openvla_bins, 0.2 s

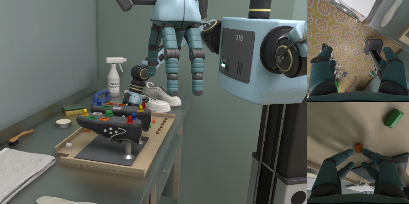R -114 87 1350, -27 96 3, 72 22 -66, 18, tips 18 -17 131, 19 17 131, -19 17 131, -19 -17 131. L 30 -40 495, -3 96 28, -23 -28 93, 112, tips 19 66 131, 19 -66 131, -19 -66 131, -19 66 131. Base. Camera 1413, 3 -96 -28

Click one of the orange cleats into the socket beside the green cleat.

129 112 123 128 119 125 41 128 128 128 128 128 128 128 128 128 128 128 128 128 128 128 128 128 128 255 128 128 128 128 128 128 128 128 128 128 128 128 128 128 128
